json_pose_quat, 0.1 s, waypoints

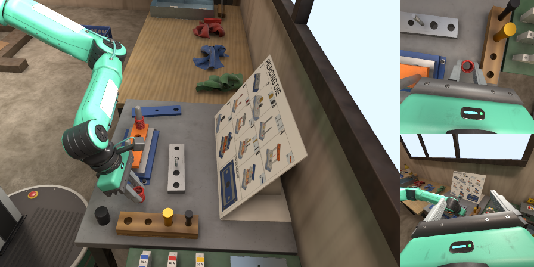R 451 -312 411, 77 62 -15, 63 -77 11, 110. L 611 -113 52, 44 3 -90, 7 -100 0, 27. Camera 785 -515 671, -4 72 -69, 99 11 5
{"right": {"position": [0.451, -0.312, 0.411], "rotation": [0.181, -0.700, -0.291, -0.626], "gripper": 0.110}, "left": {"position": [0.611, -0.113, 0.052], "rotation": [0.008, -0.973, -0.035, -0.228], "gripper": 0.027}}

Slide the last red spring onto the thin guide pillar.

{"right": {"rotation": [0.181, -0.700, -0.291, -0.627]}, "left": {"position": [0.604, -0.096, 0.138], "rotation": [-0.002, -0.974, 0.006, -0.228], "gripper": 0.000}}
